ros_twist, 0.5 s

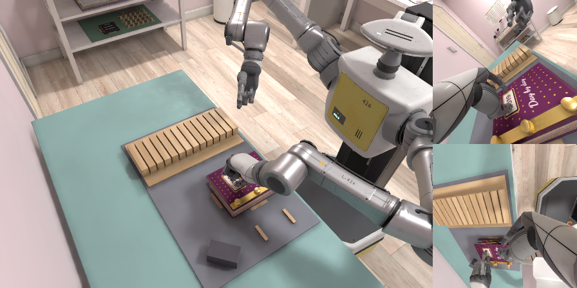R 506 -140 157, 62 76 -18, -11 -14 -98, 1, tips 16 38 134, 17 64 135, 7 47 80, -11 43 71. L 626 67 66, 15 -18 -97, -19 96 -21, 11, tips 17 -41 133, 25 -91 135, 7 -47 80, -11 -43 71. Base. Camera 935 540 853, -30 -59 -75, -89 45 1

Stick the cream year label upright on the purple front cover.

right_twist: {linear: {x: 0.000, y: -0.001, z: 0.000}, angular: {x: 0.00, y: 0.00, z: 0.00}}
right_gripper: {position: 0.031}
right_thumb: {thumb_x: -0.006, thumb_y: -0.035, thumb_z: 0.000}
right_index: {index_x: 0.000, index_y: 0.036, index_z: 0.000}
right_middle: {middle_x: 0.000, middle_y: 0.000, middle_z: 0.000}
right_ring: {ring_x: 0.000, ring_y: 0.000, ring_z: 0.000}
left_twist: {linear: {x: 0.009, y: 0.034, z: 0.098}, angular: {x: 0.00, y: 0.00, z: 0.00}}
left_gripper: {position: 0.013}
left_thumb: {thumb_x: 0.000, thumb_y: 0.000, thumb_z: 0.000}
left_index: {index_x: 0.000, index_y: 0.000, index_z: 0.000}
left_middle: {middle_x: 0.000, middle_y: 0.000, middle_z: 0.000}
left_ring: {ring_x: 0.000, ring_y: 0.000, ring_z: 0.000}
cmd_vel: {linear: {x: 0.000, y: 0.000}, angular: {z: 0.000}}
